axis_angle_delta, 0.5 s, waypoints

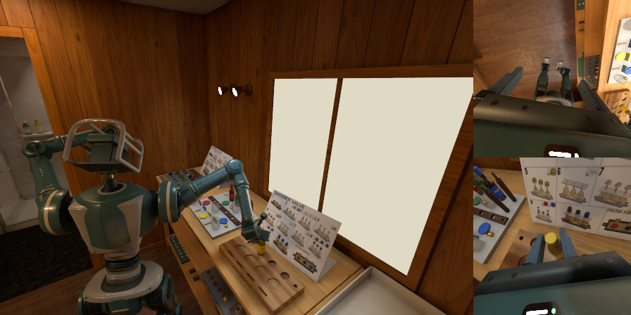R 55 -636 159, 63 -44 -63, -58 -82 0, 30. L 400 116 435, 0 0 -100, 0 -100 0, 110. Base. Camera -795 -366 893, 93 -15 -34, -16 -99 0

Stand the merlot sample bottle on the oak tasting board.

right position: 0.0 0.0 0.9; rotation: 0.60 -0.78 -0.18 0.1; gripper: 4.0
left position: 0.0 0.0 0.0
base: 0.0 0.0 0.0
